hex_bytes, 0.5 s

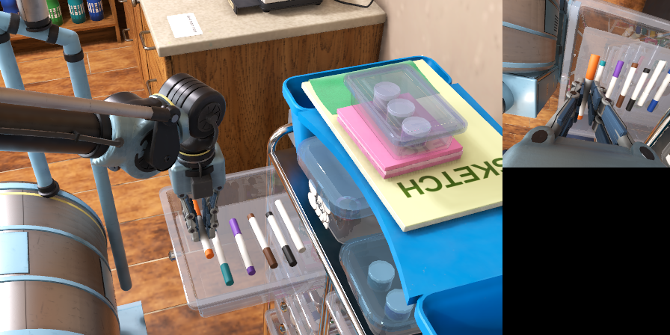R -89 773 721, 0 100 0, 96 0 28, 14. Camera 1592, 0 67 75, 100 0 0

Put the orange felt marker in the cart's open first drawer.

80F80EA8F800800800EE2
